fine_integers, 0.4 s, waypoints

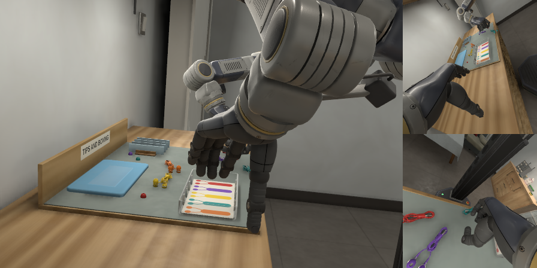R 365 -171 47, 0 1 -100, -94 34 0, 19, tips 17 23 106, 17 70 108, 6 44 74, -10 40 66, -21 39 59. L 349 393 145, 8 -18 -98, -40 89 -20, 96, tips 15 12 123, 21 -106 124, 4 -106 125, -13 -107 122, -28 -104 102. Base. Camera 352 852 313, 10 -97 -21, -99 -11 8
36524,-17104,4733,-17936,25687,127,1872,1727,2323,10601,1704,7033,10752,649,4358,7417,-976,3995,6634,-2149,3932,5949,34929,39285,14535,-6458,30158,-3055,9600,1506,1201,12308,2110,-10568,12423,401,-10622,12529,-1253,-10688,12155,-2814,-10438,10222,0,0,0

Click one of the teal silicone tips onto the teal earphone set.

33025,-15380,3358,-23354,20970,84,1896,1718,2305,10601,1702,7038,10747,619,4311,7379,-976,3996,6645,-2091,3980,5828,34924,39262,14554,-6457,30156,-3053,9600,1506,1198,12309,2110,-10566,12423,401,-10620,12530,-1254,-10690,12154,-2814,-10437,10222,0,3,1
